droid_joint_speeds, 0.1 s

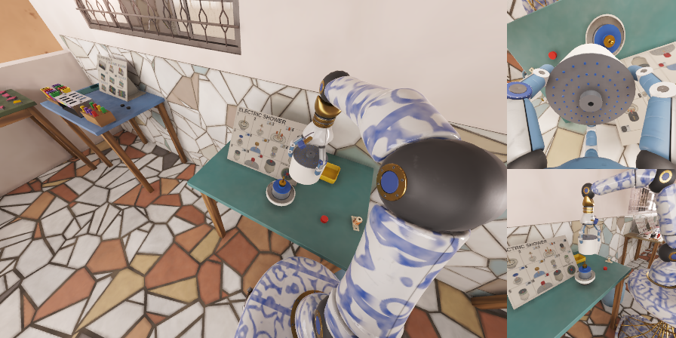R joints -13 15 4 87 0 76 -15, 495 130 1095, 2 2 -100, 85 53 2, 115, tips 0 -67 147, 56 32 147, -57 32 147. Torso joints 505. Base. Camera 14 177 1527, 63 22 -75, 33 -94 0

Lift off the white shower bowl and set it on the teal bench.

[0.33, 0.18, -0.18, -0.04, 0.07, -0.12, -0.19, 0.29, 0.000, 0.000, 0.000, 0.000, 0.000, 0.000, 0.000, 0.000, 0.000, 0.000, 0.000, 0.000, 0.00]
